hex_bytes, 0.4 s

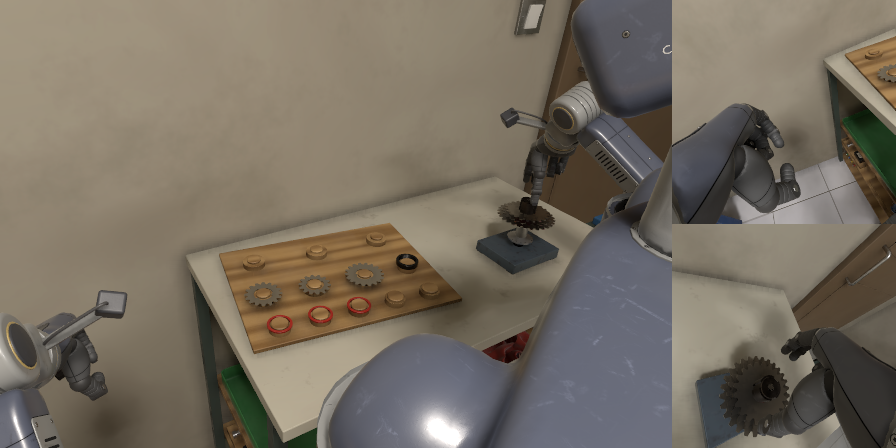R 425 440 924, 0 100 2, 25 -2 97, 85, tips 15 -3 124, 23 97 125, 7 96 125, -10 41 66, -21 39 59. L -285 492 446, 21 94 26, 54 11 -84, 11, tips 17 -28 107, 18 -65 108, 6 -44 74, -10 -40 66, -21 -39 60. Base. Camera 1405, 2 51 86, 100 -4 0

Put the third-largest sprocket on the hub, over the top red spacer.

82F87B7406CC88E52C3C48078327FE7FE7C78027FF7E7800800800800800800800800800800800800800E18800800800800800800800800800800800800800800800800800800
